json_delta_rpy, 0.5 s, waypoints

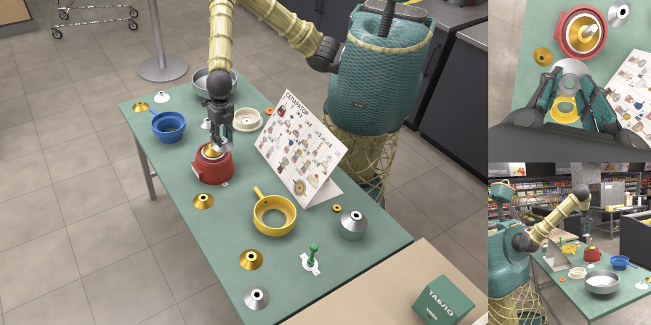R 704 -381 263, 1 1 -100, -90 45 0, 35. Base. Camera 1599 178 1192, -62 -33 -71, -47 89 0

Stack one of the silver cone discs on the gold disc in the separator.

{"arm": {"position": {"x": -50.6, "y": -77.3, "z": 15.1}, "rotation": {"roll": -0.4, "pitch": 0.5, "yaw": 0.0}, "grip": 0.25}, "base": {"forward": 0.6, "left": 0.0, "turn_left": 0.0}}
